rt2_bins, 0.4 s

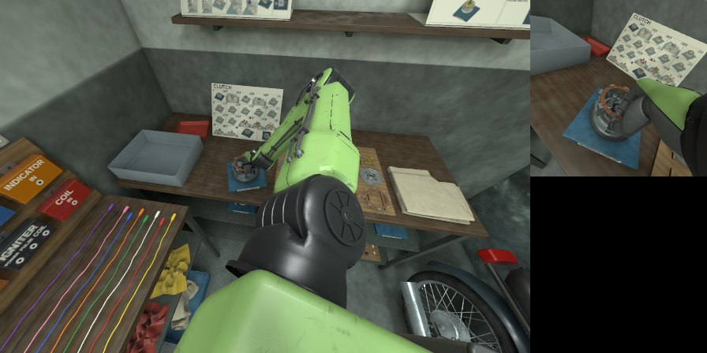R 376 -519 107, 23 11 -97, 57 -82 4, 3, tips 16 34 124, 16 60 125, 7 45 63, -10 43 56. Base. Head -66 52. Camera 81 -69 741, 25 -56 -79, -91 -41 0

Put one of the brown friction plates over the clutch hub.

0 128 128 126 128 128 128 255 128 127 129 128 127 127 128 128 128 128 128 128 128 128 128 128 128
